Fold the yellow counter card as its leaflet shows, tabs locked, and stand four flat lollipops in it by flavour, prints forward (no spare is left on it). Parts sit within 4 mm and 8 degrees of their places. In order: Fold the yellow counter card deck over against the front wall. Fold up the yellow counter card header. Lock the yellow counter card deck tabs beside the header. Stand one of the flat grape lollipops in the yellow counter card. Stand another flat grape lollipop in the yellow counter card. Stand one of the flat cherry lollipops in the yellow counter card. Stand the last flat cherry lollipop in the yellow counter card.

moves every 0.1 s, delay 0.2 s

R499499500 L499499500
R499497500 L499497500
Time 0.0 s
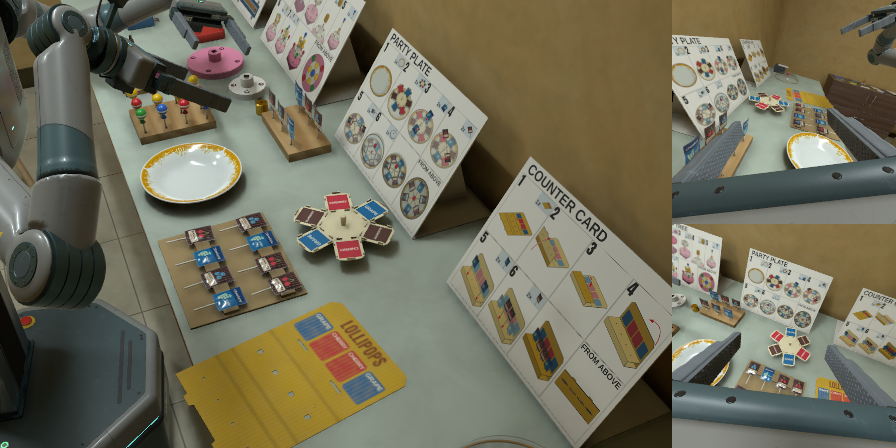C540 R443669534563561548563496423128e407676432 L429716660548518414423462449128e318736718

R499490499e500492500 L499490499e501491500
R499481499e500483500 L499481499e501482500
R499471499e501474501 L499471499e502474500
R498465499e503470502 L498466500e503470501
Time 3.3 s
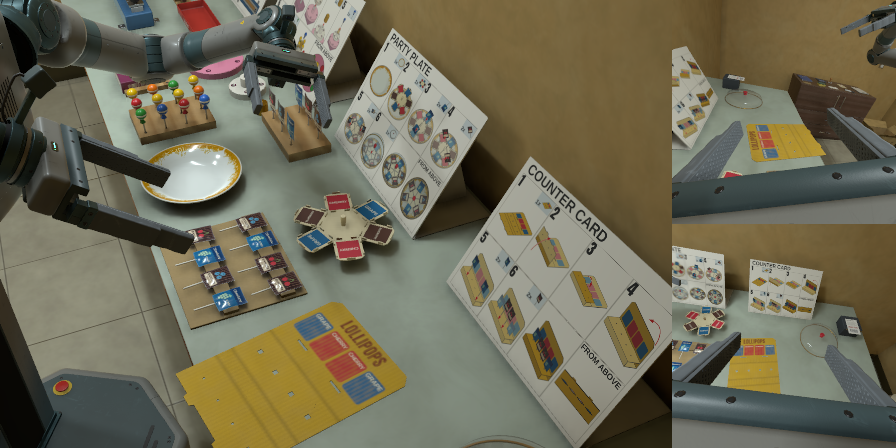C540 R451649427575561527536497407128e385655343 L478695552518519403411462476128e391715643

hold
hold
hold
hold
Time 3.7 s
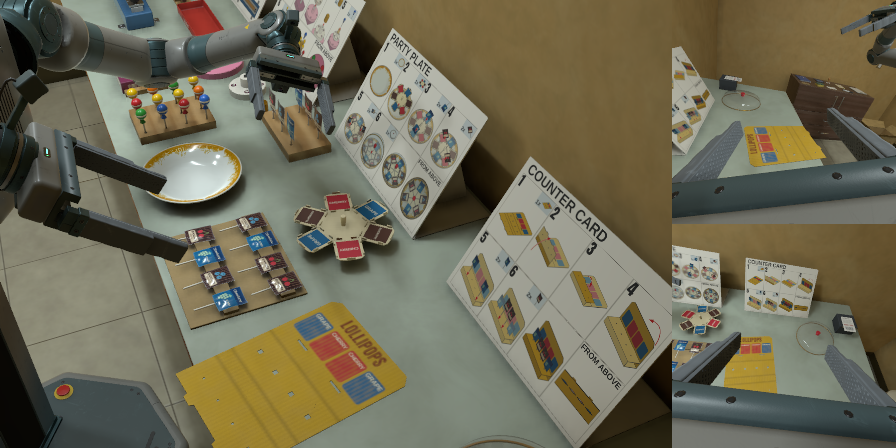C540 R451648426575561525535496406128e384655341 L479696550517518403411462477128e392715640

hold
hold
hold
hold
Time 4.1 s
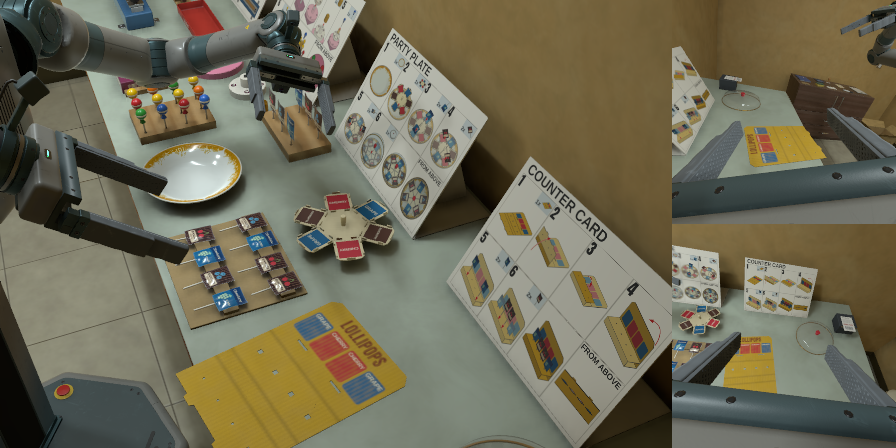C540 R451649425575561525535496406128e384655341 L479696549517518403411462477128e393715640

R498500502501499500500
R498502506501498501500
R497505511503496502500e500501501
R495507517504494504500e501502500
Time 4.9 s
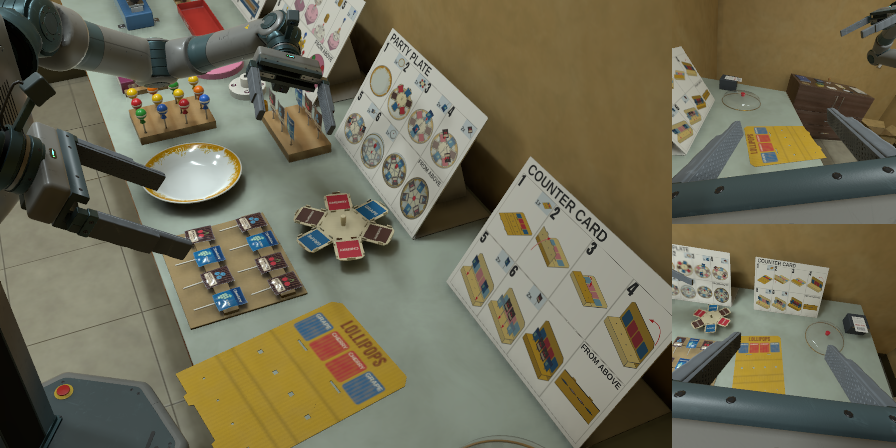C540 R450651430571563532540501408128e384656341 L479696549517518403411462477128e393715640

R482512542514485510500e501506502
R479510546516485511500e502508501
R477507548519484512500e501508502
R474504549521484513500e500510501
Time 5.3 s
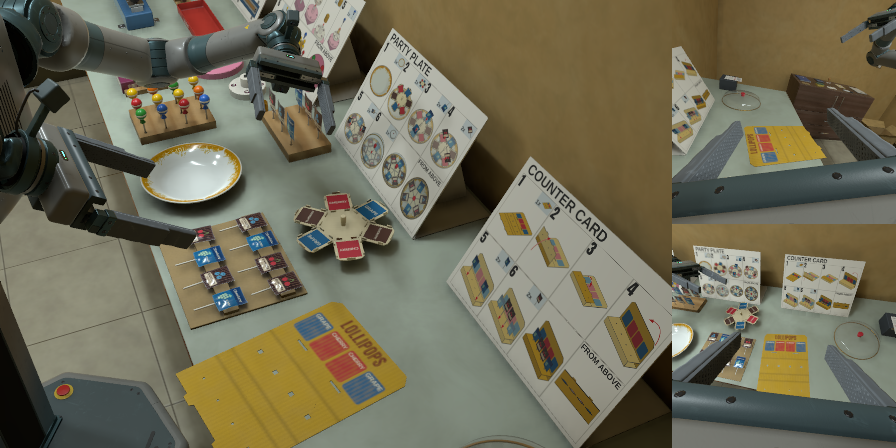C540 R446655442560564548552515416128e385657341 L479696549517518403411462477128e393715640

R473499549524485514500e499510501
R472493548526486516500e500510501
R474486546529488517500e500513501
R477479543531490518500e500513501
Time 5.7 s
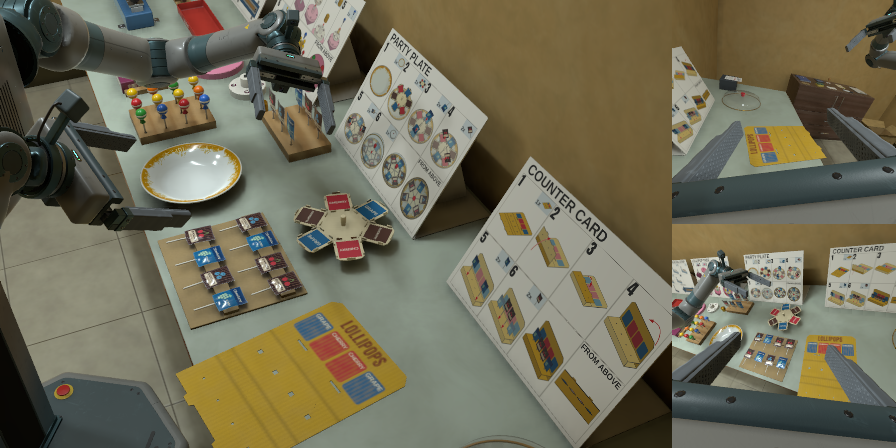C540 R438657457540559570561540432128e385660341 L479696549517518403411462477128e393715640

R482473538533492520500e500514501
R490469532534495521500e500514501
R500465525536498523500e501514503
R511464517536502524500e500514502
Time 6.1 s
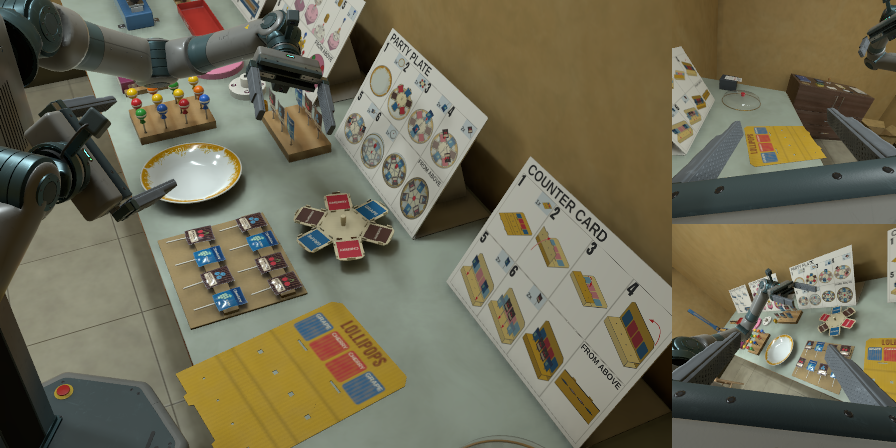C540 R430652472520539590556571457128e385663342 L479696549517518403411462477128e393715640

R524465508536507525500e499515502
R537469499535511526500e500515503
R550475490534515527500e499515501
R563484482532519526500e502514503
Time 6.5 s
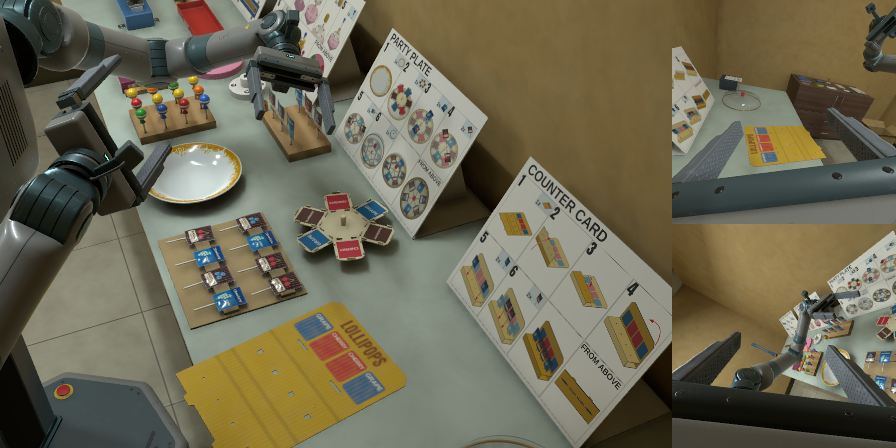C540 R432641478514506599534594490128e385667342 L479696549517518403411462477128e393715640

R576495473529523525500e505512505
R586507466524527524500e509510506
R591518461517530521500e513507507
R593528459509532519500e518503509
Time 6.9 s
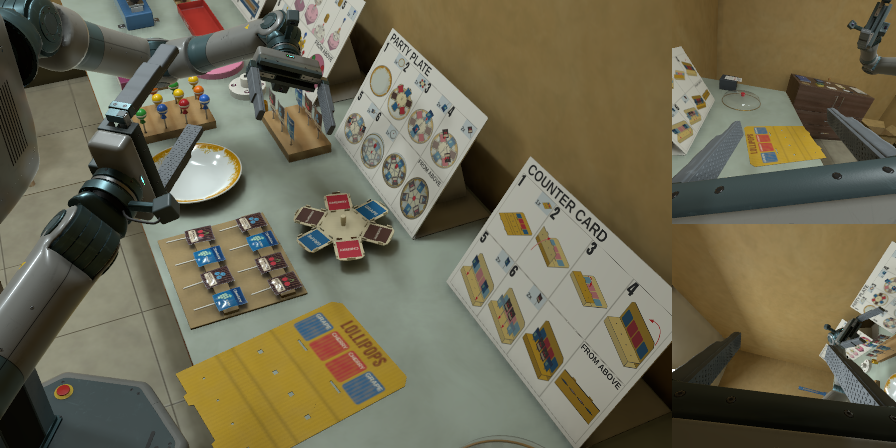C540 R451635475535478591505598521128e385671343 L479696549517518403411462477128e393715640

R591537460501532518500e522500510
R582542463494530516500e524497510
R572544467488527515500e526493511
R563546470483523514500e528491514
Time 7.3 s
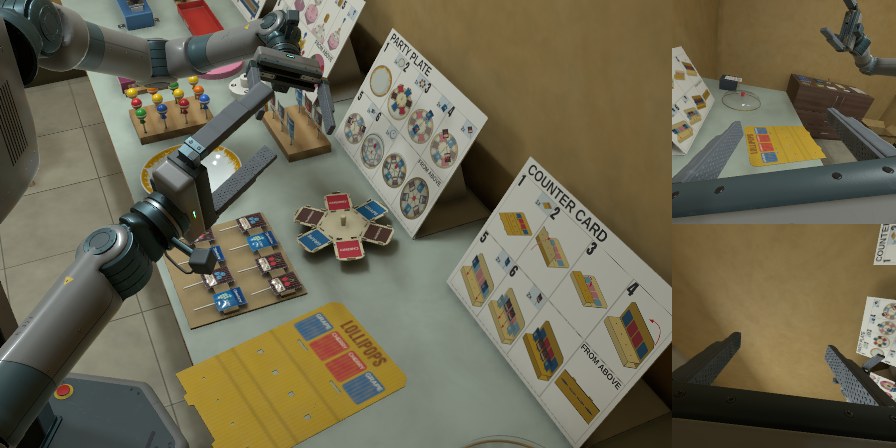C540 R481642463567477571493593536128e390674346 L479696549517518403411462477128e393715640

R554547474479519515500e528490514
R544548478477516515500e527489514
R535548482476512516500e528488516
R527548485476509517500e526488515
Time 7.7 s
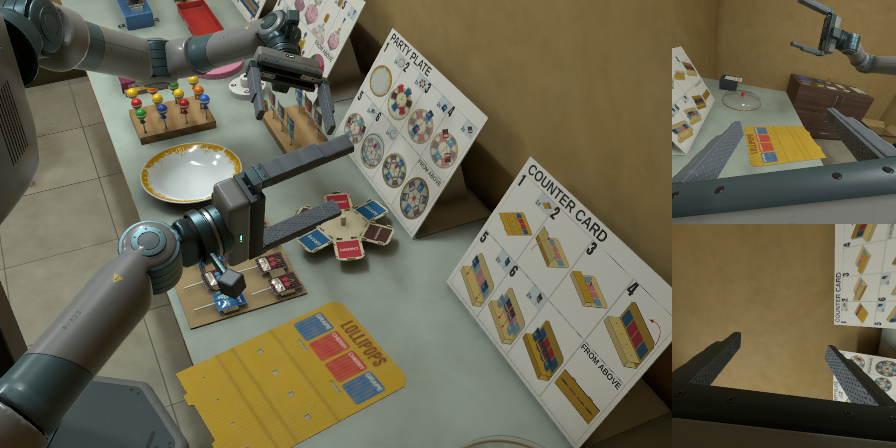C540 R504657453585499552486596524128e398672349 L479696549517518403411462477128e393715640

R519548488476505518500e525487515
R512546490477502518500e522487513
R506543492478499518500e520487512
R500539494479497517500e520488514
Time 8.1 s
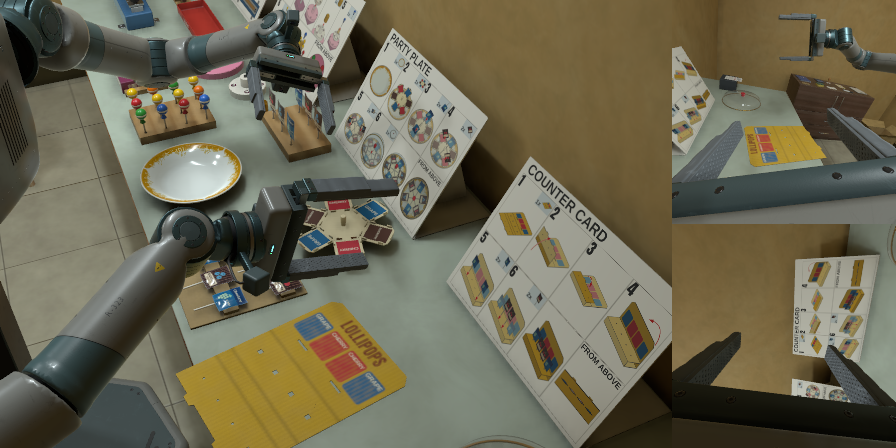C540 R514673448588527539471596500128e406668354 L479696549517518403411462477128e392715640

R496535495480496516500e519488514
R493532496482495516500e516488511
R491528497484494515500e514490510
R490523498487494513500e512491509
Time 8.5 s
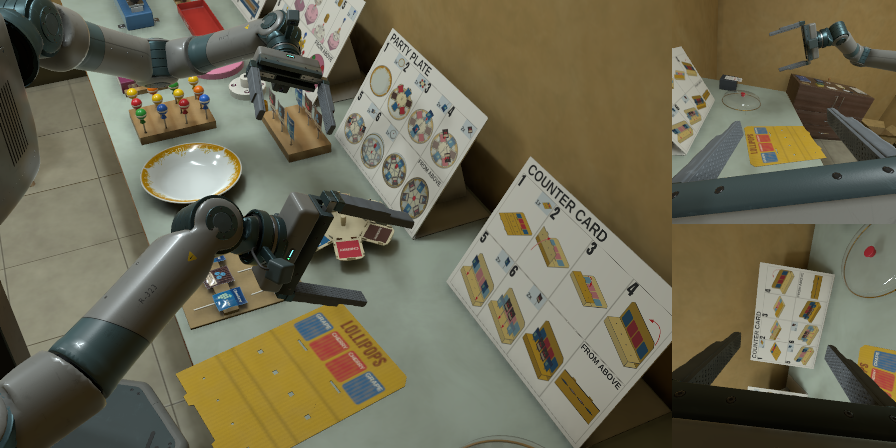C540 R516687446580551531454586477128e411664358 L479696549517518403411462477128e393715640

R489519499488493512500e512492510
R489516499490494510500
R489512500492494509500
R491509500494495507500
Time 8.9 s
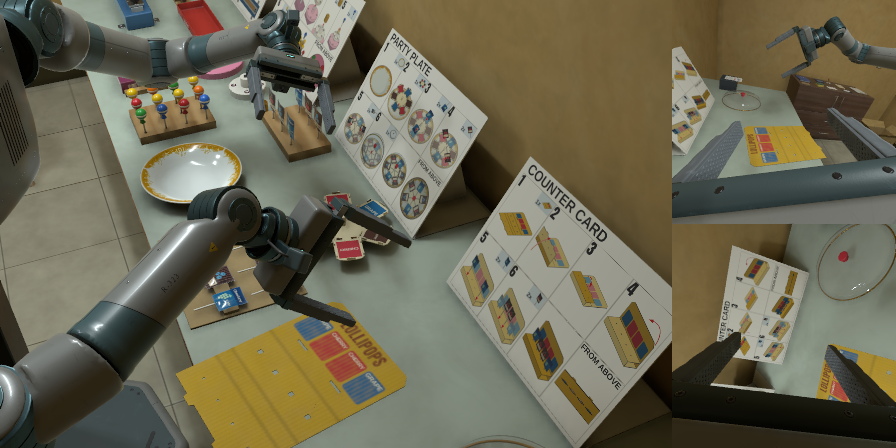C540 R513695445569567526444573460128e415661361 L479696549517518403411462477128e393715640

R493506500496497505500
R495504499497498503500
hold
hold
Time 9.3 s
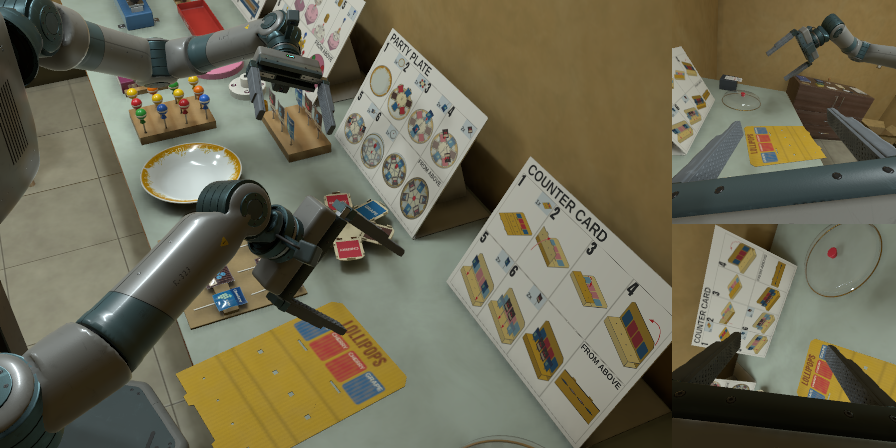C540 R511699445562575524441564451128e417659362 L479696549517518403411462477128e392715640

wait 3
R498498499
hold
hold
R496499499500500501478 L500495497498500501478
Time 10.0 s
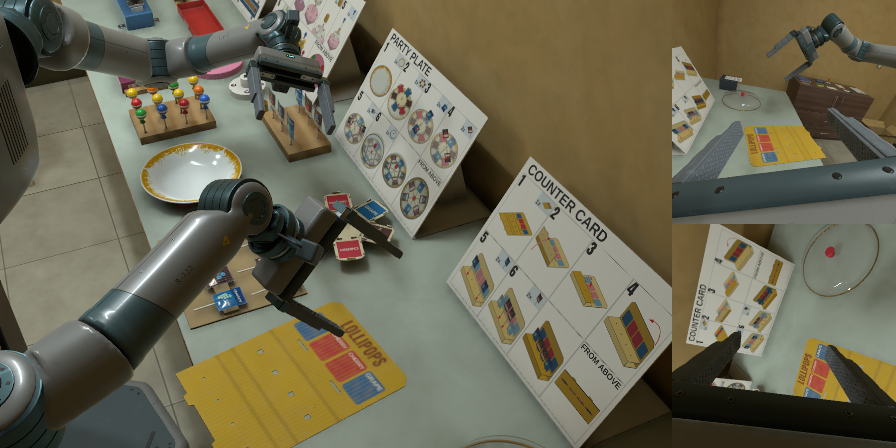C540 R510700445560576523441563449128e417659363 L479696549517518403411462477128e392715640

R494501499500500501462 L503489494495499502460
R493502499500500502500 L507479488490499504470
R493502500 L511470483485498506474
R493502500501500502500 L515462479481498508500
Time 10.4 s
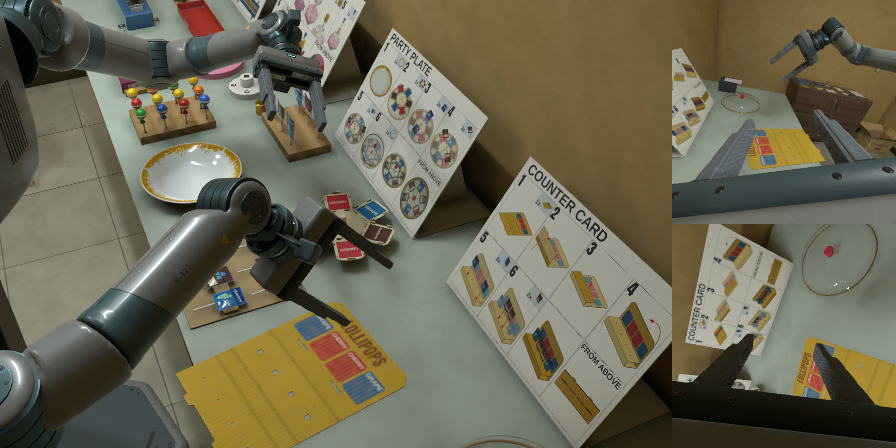C540 R509700445560577523440562449090e417658362 L480694548518516403411460477084e393715640

R492502500501500502500 L517457478479497510500
R489504500501499503500 L519456479478497512500
R485505500500499504500 L520456480477497513500
R482507500500499505500 L521458483477498514500
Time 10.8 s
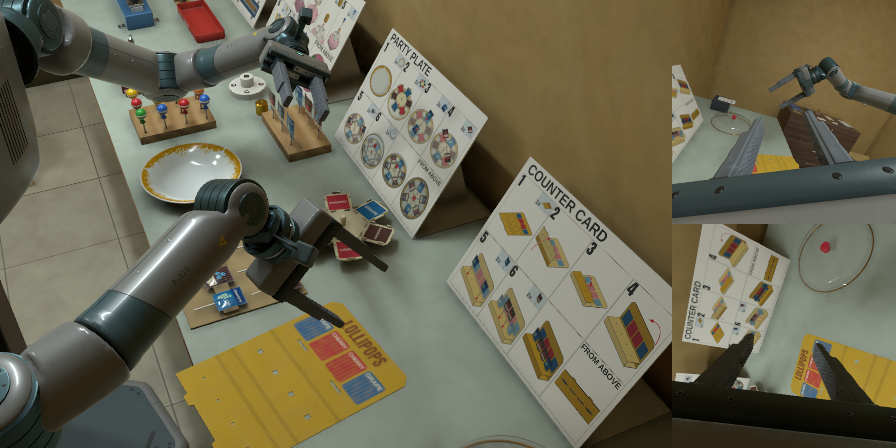C540 R507701445558578524439561450090e417659362 L485682542519497402416448485062e398720633

R481507500500500505500 L522460485478498514497
R481508500501500505500 L524462486479498515500
R480508501501499506500 L525464487480498516500
R479508501501499506500 L526467488480498517500
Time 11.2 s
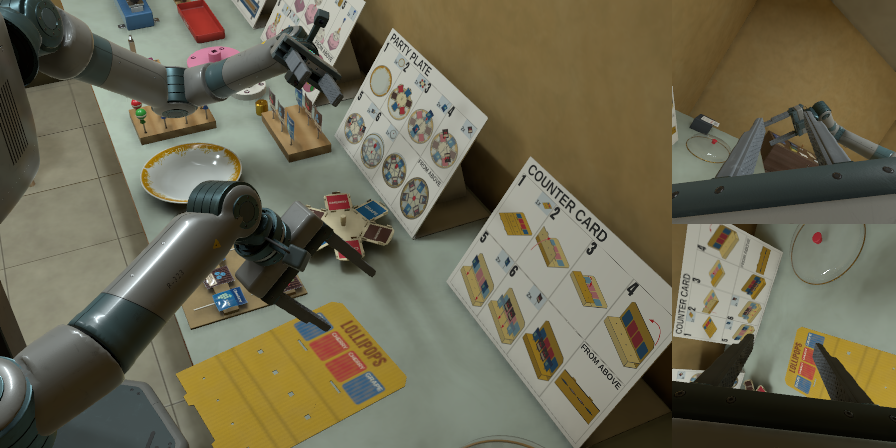C540 R502703445554581524436558449090e416659361 L492669537523476406425434498059e404725625

R478508501501499506500 L527470489481498518500
R477509501500499507500 L528473490481499519500
R476510500500499507500 L528476490482499519500
R476510501500499507500 L529480489483499519500
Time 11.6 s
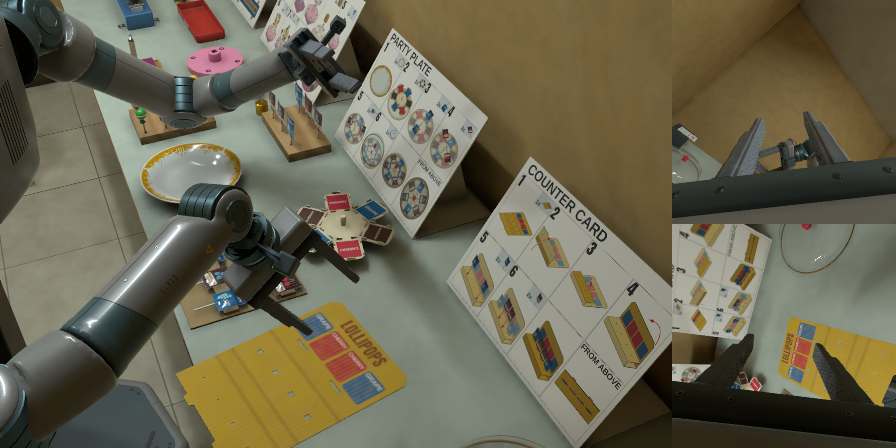C540 R496706445548584525433554450090e414659360 L501659533531461413439422513059e410727618

R476510501501499507500 L530483488484500520500
R476509501501499507500 L530486488485500521500
R476509500501500507500 L531489487486500522500
R476509500501500507500 L530493486487500522500
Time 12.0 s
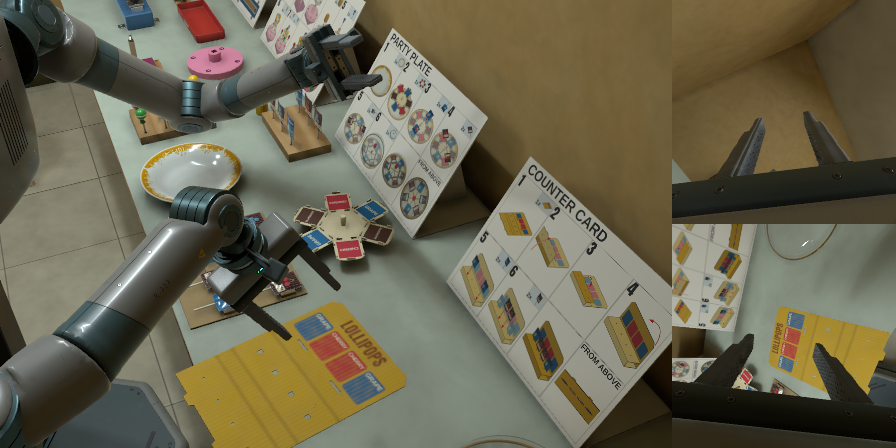C540 R488710445541587526429549449090e413660358 L511653529540453422456415529059e416727613

R476509501501499507500 L530497485487500522500
R475510502501499507500 L530500483488501523500
R476510501500499507500 L529504481489501524500
R476510501500499507500 L528507479490501524500
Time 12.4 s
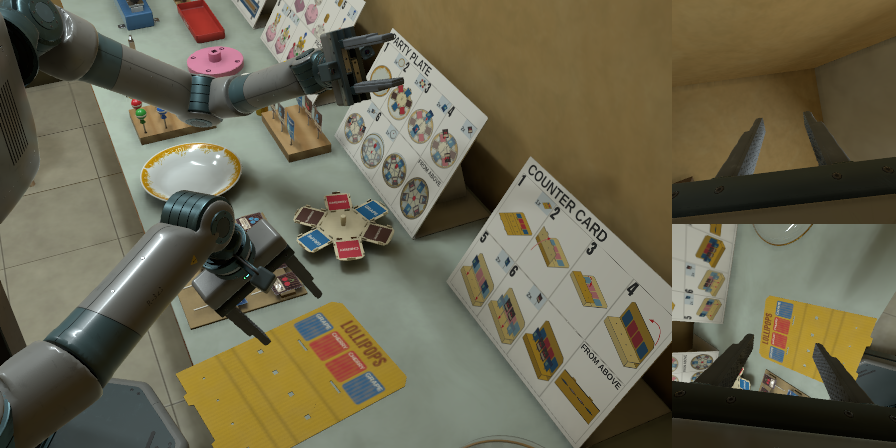C540 R481713445535590527426544449090e411661357 L522651525551452429478412543059e422722612

R476509501500499507500 L526511478492501524500
R476509501501499507500 L525514476493501525500
R476509501501499507500 L523517475493501525500
R476509501501499507500 L521520474495501526500
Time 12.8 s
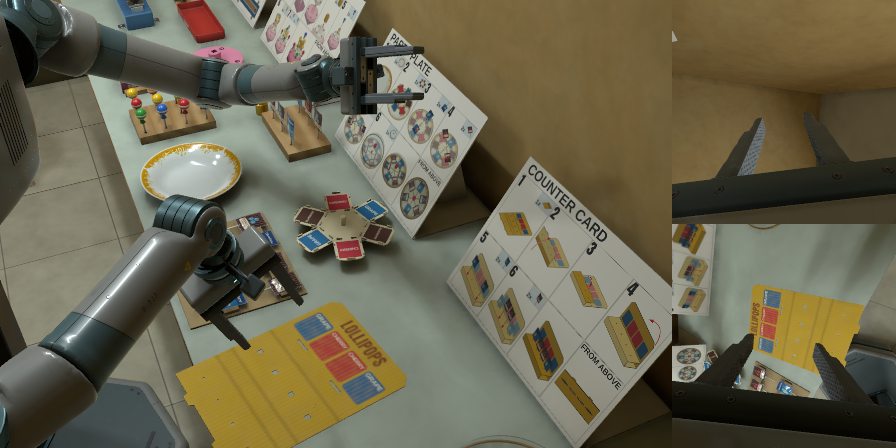C540 R473716446527592527423538448090e409662356 L531653518562459433502416554059e429713615

R477509501501499507500 L518522474496501525500
R483507501 L513517482498501518500
R490504500500500503500
hold
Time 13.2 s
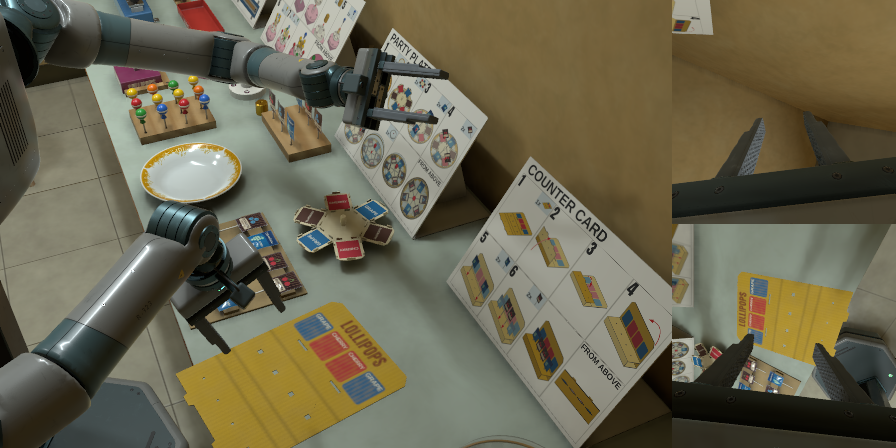C540 R466719446520594528421533448090e408663355 L539659509570472435525424560059e437699617

R498499501
hold
hold
R499499500
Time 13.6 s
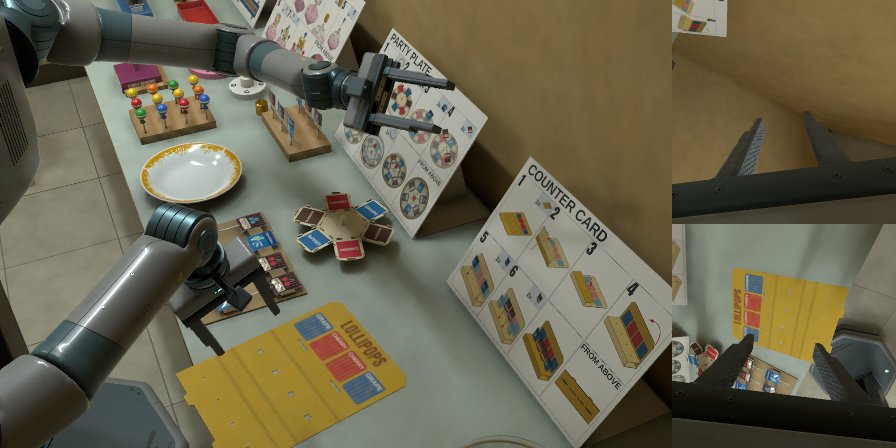C540 R465720446518594528421531448090e407663355 L540662508572476435529425560059e440695618

hold
L497498499
L497497499
hold
hold
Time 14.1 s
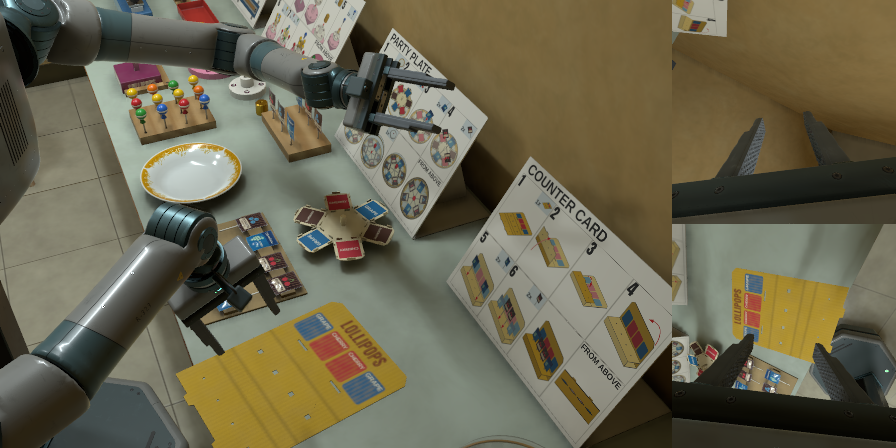C540 R465720446518594528421531448090e408663355 L540661508572476434530425560059e440694618

hold
R493504500500500502500 L503509491499501508500
R487509501501500505500 L506518481499501516500
R482513501501499507500 L508527473499501523500
R480514500501499508500e499505500 L506532469500501525500
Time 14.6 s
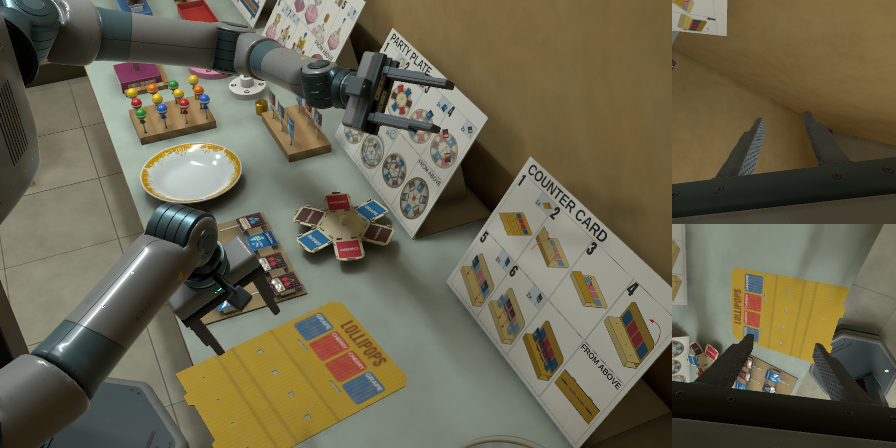C540 R464720446518594528420531448090e407663355 L540662507572477434531426560059e440693618

R479514500501499508500e499504500 L503535469501501526500
R480515501501499508500e500504501 L499537471503501526500
R482516501501499507500 L495538472504501527500
R485518501500499507500 L492539474505500527500e521452482
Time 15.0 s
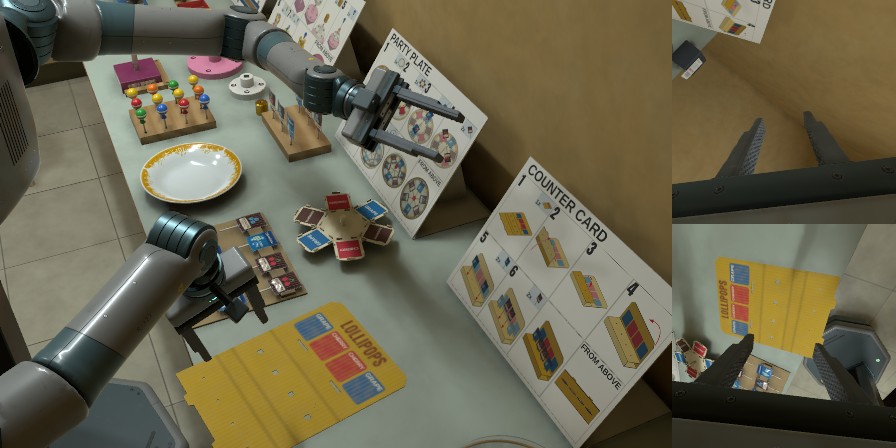C540 R459725446510595529419525448090e407665354 L543671498575495434549437560059e447683615

R486520501500499508500 L488540476506500526500e520454479
R487520501501499508500 L485540478507500526500
R488520501501499508500 L482540480509500525500
R488520501501499508500 L479540483510499525500
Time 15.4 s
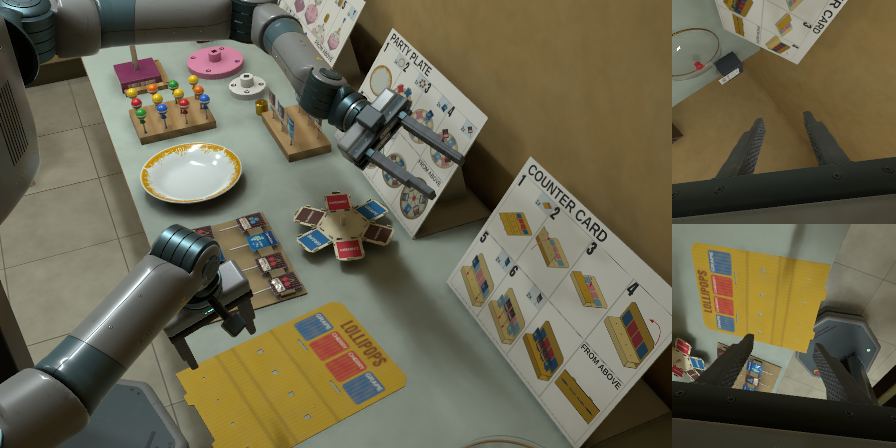C540 R454731446502595530417518447090e407667355 L541684489572518433566452558059e453669610

R491520501500500507500 L475539486511499524500
R494519500500500506500 L473539490512499524500
R495519501500500505500 L470538494513499524500
R496519500501499504500 L468536497514498523500
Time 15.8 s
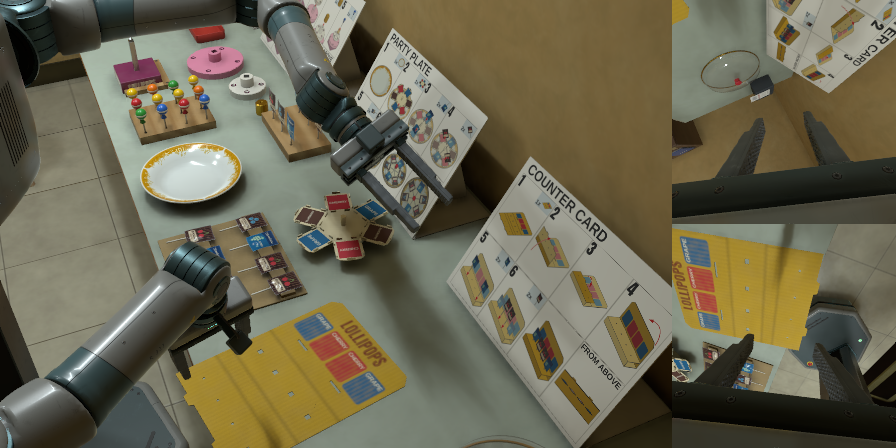C540 R450738446493595531417511446090e407671356 L535697483564543437577467555059e458657603

R496519501501499504500 L466534501515498522500e508466471
R497519500500500504500 L465532505515497522500
R497518501500500503500 L464529509516497521500
R499517501 L463526513517497521500
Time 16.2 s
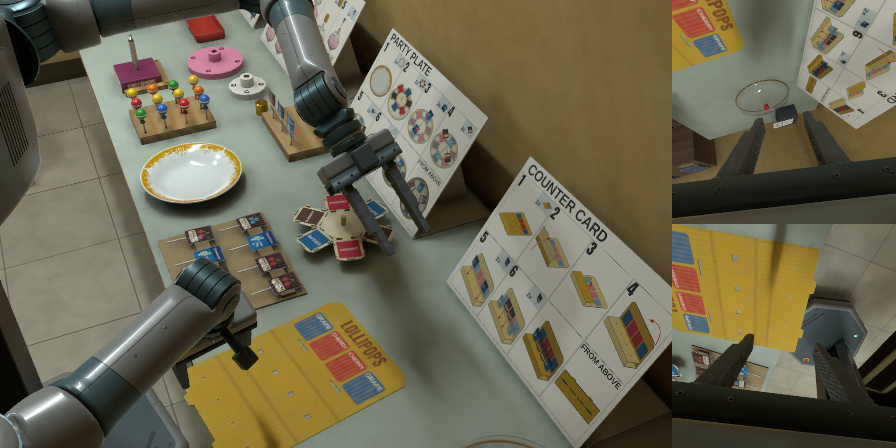C540 R449744446487594531416507446090e407674357 L526710481551566445583480553059e461646595

R499516501 L462524516518497520500
R499515501 L464523518518497518500
R498515500 L470533517515498514500e505499479
R499515500 L478545513511498510500
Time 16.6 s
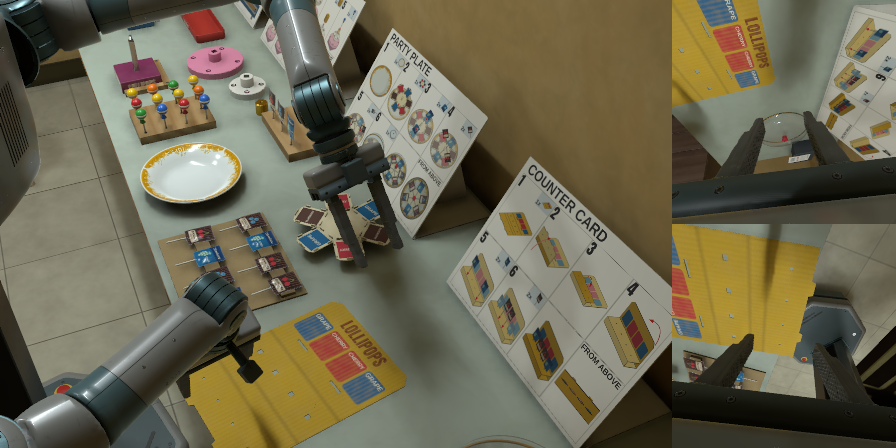C540 R449750446485594531416504446090e408678358 L515719484535585460584490553059e463639588

R499513500 L487557508
R500509501 L493563505
R500506501 L497562502501500501500e505538488
R499505501 L498557502
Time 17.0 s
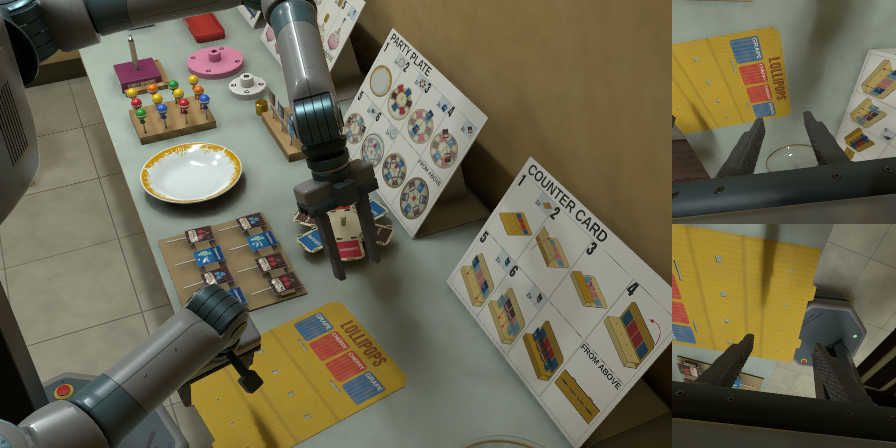C540 R449755446485594531416504446090e407680358 L507732488524593473584494554059e465641582

R499505501 L498545501
R499505500 L498532501
L499518501
L499508501
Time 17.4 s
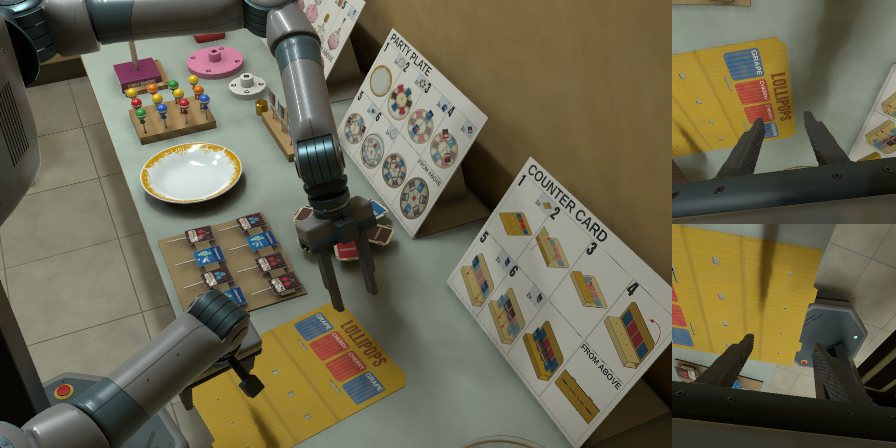C540 R449757446485594531416504446090e407681359 L506751489523594474584495554059e466652579

hold
hold
hold
hold
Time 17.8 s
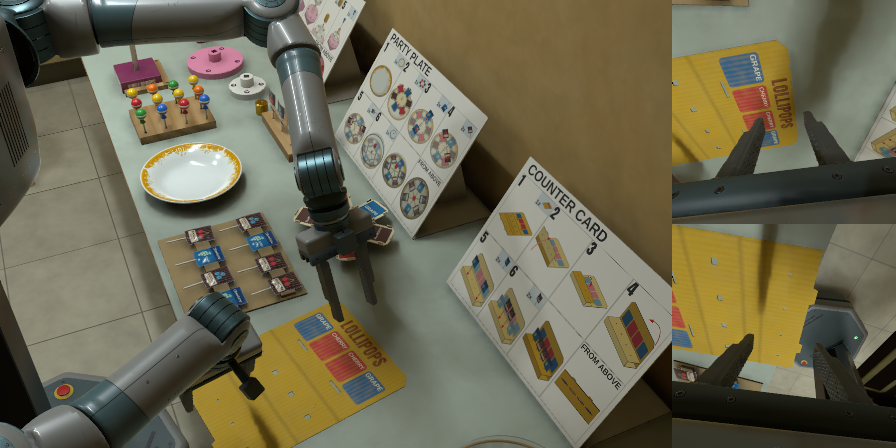C540 R449758446485594531416504446090e407682359 L506756489523594474584495554059e466655579

R499499501
R499499502 L499499501
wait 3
R500504502 L500506502
R501509503 L500515503
R502520504e505508507 L500528504
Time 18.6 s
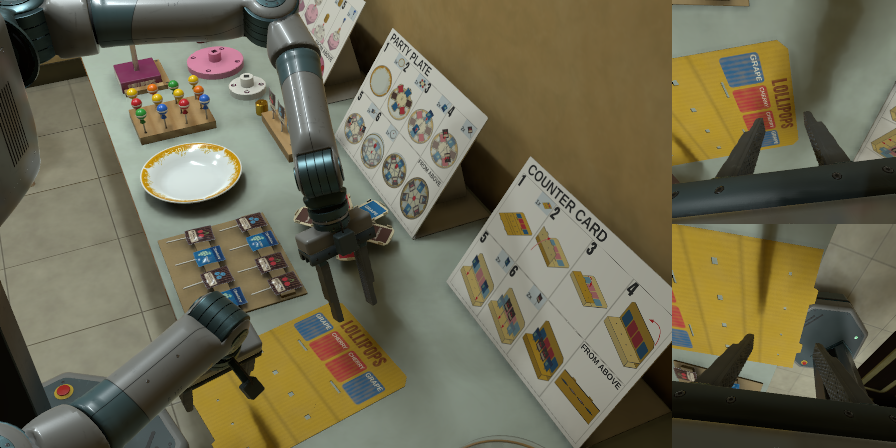C540 R449758446485594531416504446090e407682359 L506756489523594474584495554059e466655579

R504527505 L500538504
R503529505 L500538503e499526492
R503526504 L499533503e499521493
R501520503 L499525502
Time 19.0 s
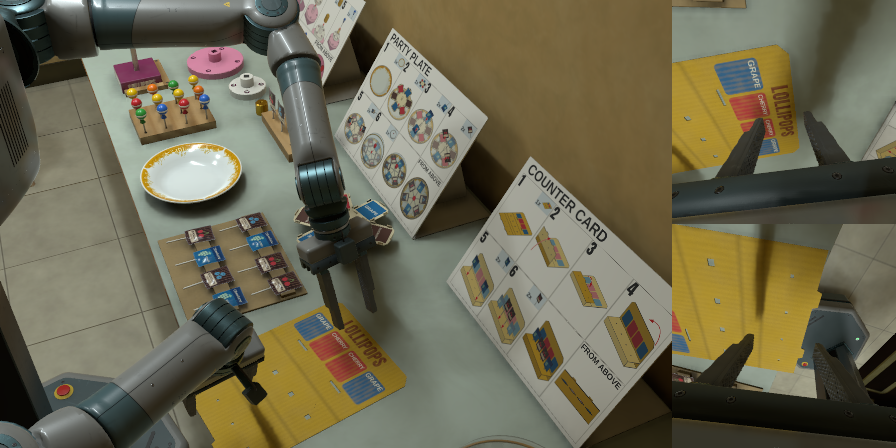C540 R450764447485594531416504446090e408684361 L507763489523594474584495554059e466660578

R500516502500500499500 L498519502
R501510502501500497500
R504506503502500496500 L499510501
R507503504
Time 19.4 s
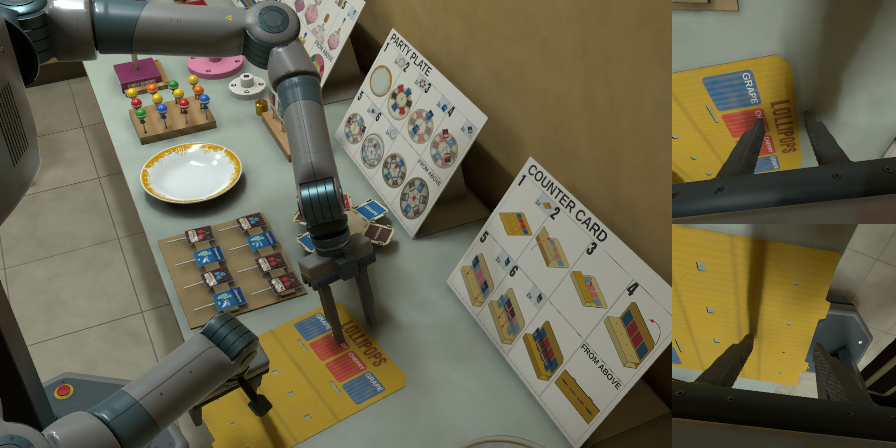C540 R450771448485594531416504446090e409688363 L507772490523594474584495554059e466665577

R508500505
R507498505501500499500
R505495504
R505491503
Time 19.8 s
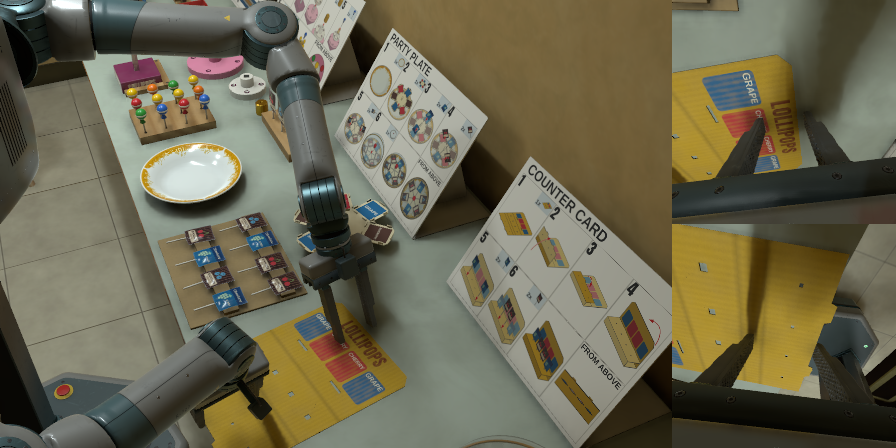C540 R452773449487594533416508446091e408689363 L507772490522594473584496554059e465666577

R505487503
R506484504
R507481505
R509477506500500499500
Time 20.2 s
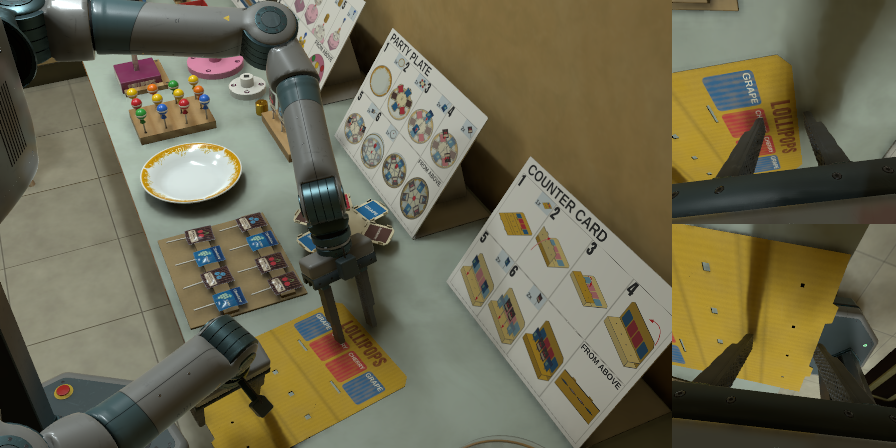C540 R452771449487594533417507445092e409689363 L507772490522594473584496554059e465666577

R511474508
R516470511500500500500
R518469513500500500500
R516475512
